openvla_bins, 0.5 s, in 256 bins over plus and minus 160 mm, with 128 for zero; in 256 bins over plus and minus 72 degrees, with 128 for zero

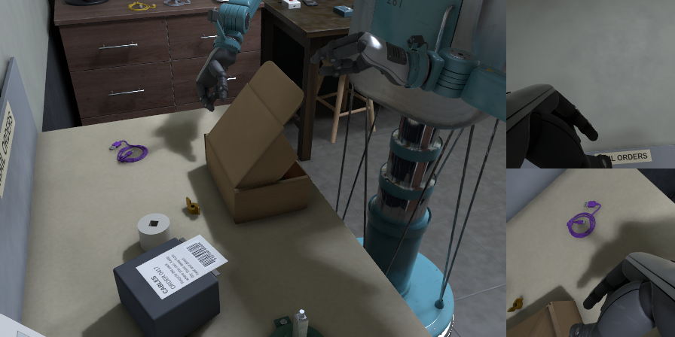R -84 -154 1038, 23 82 -52, -70 52 50, 12, tips 15 28 125, 15 66 125, 6 43 74. L 121 -181 782, -88 16 45, 48 33 81, 12, tips 15 -28 124, 15 -66 125, 7 -43 74. Base. Camera 577, 1 -82 -57

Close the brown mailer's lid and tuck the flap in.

92 154 107 122 127 93 31 128 128 128 128 128 128 128 128 128 88 93 177 105 136 139 32 128 128 128 128 128 128 128 128 128 128 128 128
